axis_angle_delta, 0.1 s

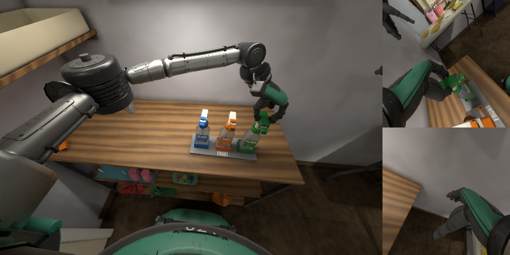R 489 -498 351, 0 0 -100, 98 -17 0, 96, tips 15 -12 123, 21 106 124, 4 106 125, -13 107 122, -28 104 102. L 443 -199 222, 0 -3 -100, 7 100 -3, 20, tips 14 -30 124, 24 -65 125, 6 -66 125, -10 -43 56, -22 -42 51. Base. Camera 126 9 545, 62 8 -78, 11 -99 -1

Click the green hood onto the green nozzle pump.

right position: 0.0 0.0 0.0; thumb: 0.0 0.0 0.0
left position: 0.0 0.0 0.4; rotation: 0.80 0.45 -0.40 0.2; gripper: 0.6; thumb: 0.3 -2.1 -0.6; index: -0.2 1.1 -0.3; middle: -0.1 0.9 -0.3; ring: 0.0 0.0 0.0; little: 0.0 0.0 0.0
base: 0.0 0.0 0.0
